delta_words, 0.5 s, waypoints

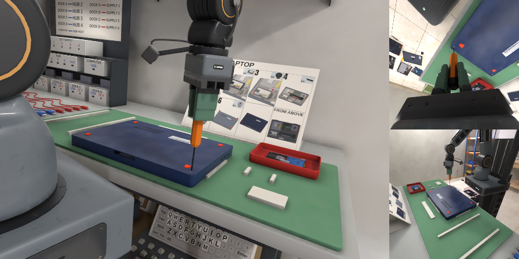R 24 98 476, 0 100 0, -34 0 94, 18. Base. Camera 257, 3 27 96, 99 -12 0

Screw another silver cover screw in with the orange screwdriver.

R left 2 down 4 near 6 cw 70 close 9 B500500500
